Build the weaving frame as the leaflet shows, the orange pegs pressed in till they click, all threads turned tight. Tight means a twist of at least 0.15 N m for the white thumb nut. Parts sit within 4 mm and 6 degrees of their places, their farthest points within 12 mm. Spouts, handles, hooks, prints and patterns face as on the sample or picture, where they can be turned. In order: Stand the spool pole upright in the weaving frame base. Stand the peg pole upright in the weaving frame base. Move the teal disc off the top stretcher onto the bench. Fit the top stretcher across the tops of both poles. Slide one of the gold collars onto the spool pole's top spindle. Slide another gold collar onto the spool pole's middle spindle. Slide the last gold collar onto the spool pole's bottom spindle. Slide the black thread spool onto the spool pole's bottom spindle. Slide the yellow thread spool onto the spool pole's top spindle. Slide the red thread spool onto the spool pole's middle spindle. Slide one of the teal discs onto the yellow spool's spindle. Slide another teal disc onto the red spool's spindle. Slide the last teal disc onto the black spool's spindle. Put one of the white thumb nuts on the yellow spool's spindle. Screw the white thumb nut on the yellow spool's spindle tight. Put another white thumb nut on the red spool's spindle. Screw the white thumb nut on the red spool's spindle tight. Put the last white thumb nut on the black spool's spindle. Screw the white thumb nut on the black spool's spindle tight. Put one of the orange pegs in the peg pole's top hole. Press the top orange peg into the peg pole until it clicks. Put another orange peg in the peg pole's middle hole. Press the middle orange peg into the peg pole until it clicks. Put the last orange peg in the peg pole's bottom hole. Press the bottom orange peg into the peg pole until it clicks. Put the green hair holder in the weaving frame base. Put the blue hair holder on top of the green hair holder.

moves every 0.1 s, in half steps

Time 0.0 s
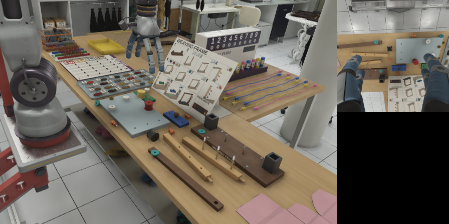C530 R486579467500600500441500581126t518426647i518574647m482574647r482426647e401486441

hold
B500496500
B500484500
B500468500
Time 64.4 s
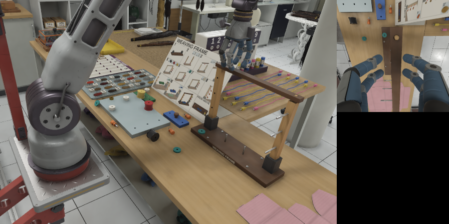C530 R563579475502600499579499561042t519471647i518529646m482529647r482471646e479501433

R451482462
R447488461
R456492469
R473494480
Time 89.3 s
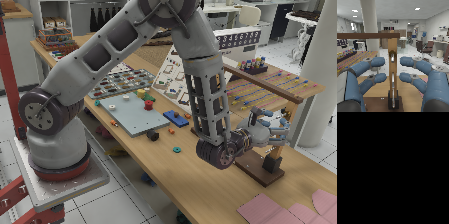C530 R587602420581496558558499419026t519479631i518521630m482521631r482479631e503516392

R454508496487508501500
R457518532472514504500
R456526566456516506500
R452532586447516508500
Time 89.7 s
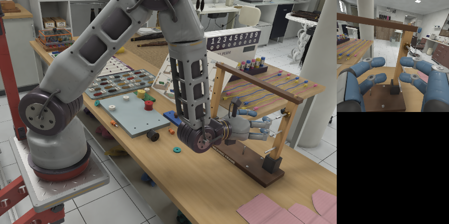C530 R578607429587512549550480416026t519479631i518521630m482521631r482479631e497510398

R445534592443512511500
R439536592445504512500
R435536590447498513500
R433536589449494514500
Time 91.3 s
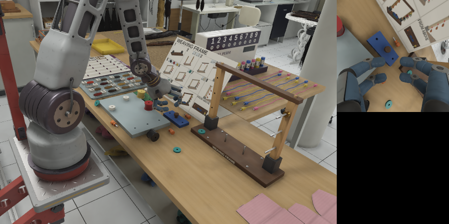C530 R512636497551582528585447498026t519479631i518521630m482521631r482479631e460498448

R412522572492476520500
R413520570495474522500
R413516570498474521500
R410516567498476521500
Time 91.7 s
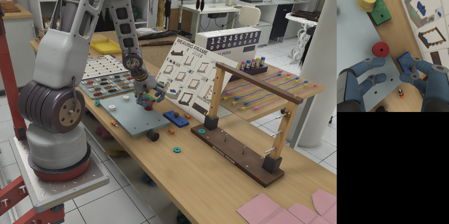C530 R493641512533589532590461516026t519479631i518521630m482521631r482479631e455500454

R408514566498476521500
R407512563500476522500
R406510561500476522500
R399512562499474523500
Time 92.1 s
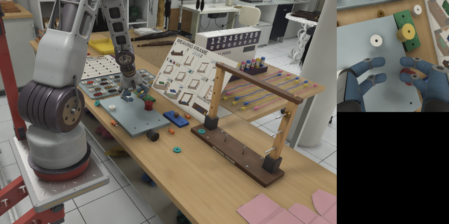C530 R471645525513593535591475533026t519479631i518521630m482521631r482479631e450502461

R390512563499472523500
R384510561498472525500
R384508556500472526500
R388506551503474525500
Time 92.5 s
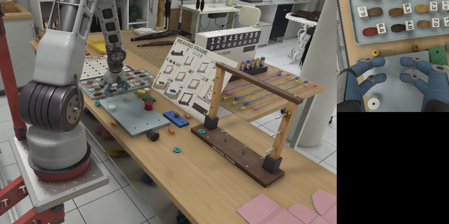C530 R446647538489593534585491551026t519479631i518521630m482521631r482479631e444506469

R397504546504476523500
R429502531501484518500
R461502516502490512500
R484500507
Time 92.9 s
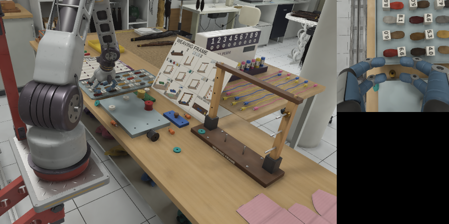C530 R431648544475591533580500560026t519479631i518521630m482521631r482479631e440510474

hold
hold
hold
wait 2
R500510500498500499500
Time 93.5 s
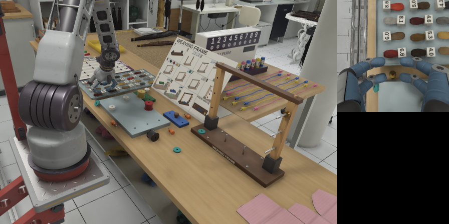C530 R432648544475591534580500560026t519479631i518521630m482521631r482479631e440510474

R501520498
R501534498496502498500
R502544496497502497500
R501544498
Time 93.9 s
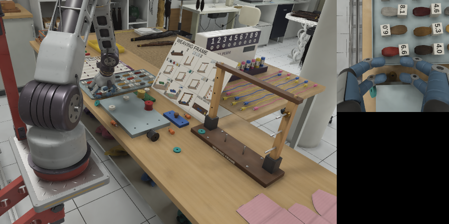C530 R432656543477592532580500559026t519479631i518521630m482521631r482479631e440514479

R501532498
R500520500
R500512500
hold
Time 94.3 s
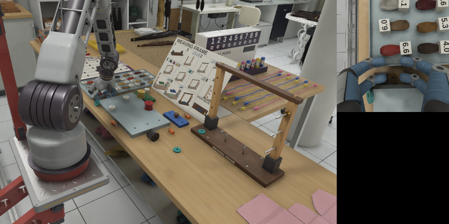C530 R432659543477592532580500559026t519479631i518521630m482521630r482479630e441516482

hold
hold
Rt500504500i500497500m500497501r500503501
Rt500505500i500495500m500496501r500504501
Rm500496501
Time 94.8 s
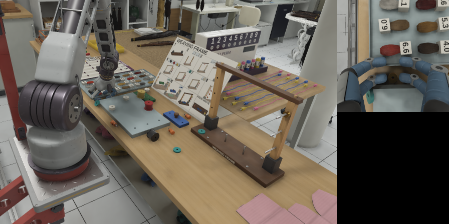C530 R432659543477592532580500559021t519482631i518519630m482519630r482481630e441516482

Rt500503500i500495500m500496501r500504501
Rt500503500i500495500m500496501r500504501
Ri500495500m500496501r500504501
Rt500503500i500495500m500501501r500499501
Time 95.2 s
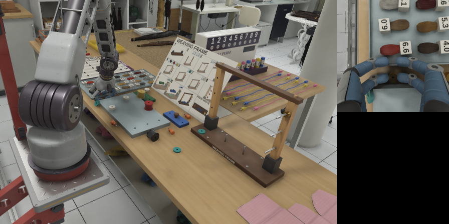C530 R432659543477592532580500559011t519486631i518513630m482516630r482484630e441516482

Rt500503500i500495500
Rt500504500i500495500
Rt500504500i500495500
Rt500504500i500495500
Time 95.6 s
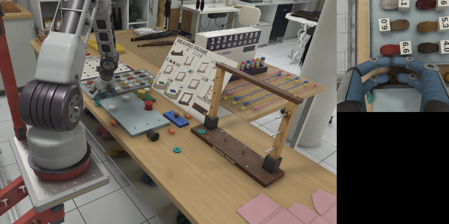C530 R432659543477592532580500559001t519490631i518507631m482516629r482484629e441516482

Rt500504500
Rt500504500
Rt500504499
Rt500500498i500496498m500498500r500502500
hold
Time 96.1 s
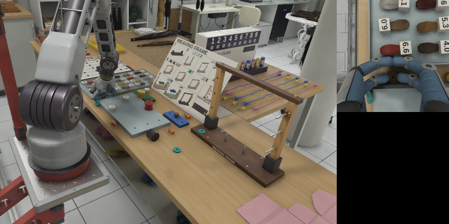C530 R432659543477592532580500559000t519493631i518506632m482516629r482484629e441516482

hold
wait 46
R500502500
R500498500
R500490500
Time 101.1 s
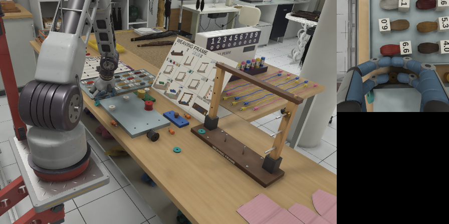C530 R432659543477592531580500559000t519491630i518504631m482516630r482484630e441516482

R502478501
R510464497499502497500
R523456492499502493500
R550460484501506487500
